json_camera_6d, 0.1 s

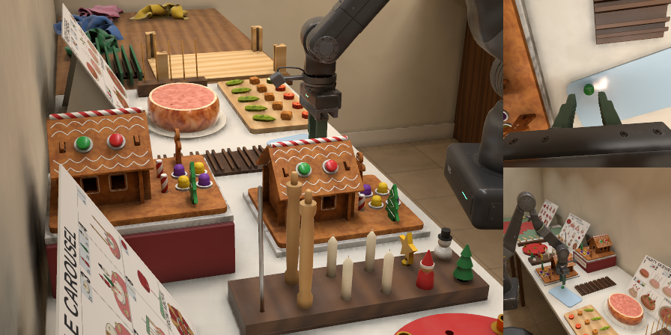R 137 -50 1395, 0 92 39, -24 -37 90, 34. Base. Camera 580, 0 -91 -40
{"arm": {"position": [0.137, -0.050, 1.395], "rotation": [-0.972, 0.095, -0.216, -0.236, -0.374, 0.897], "gripper": 0.034}, "base": [0.000, 0.000, 0.000]}

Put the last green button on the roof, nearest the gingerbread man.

{"arm": {"position": [0.138, -0.046, 1.399], "rotation": [-0.972, 0.095, -0.216, -0.236, -0.387, 0.892], "gripper": 0.034}, "base": [0.000, 0.000, 0.000]}
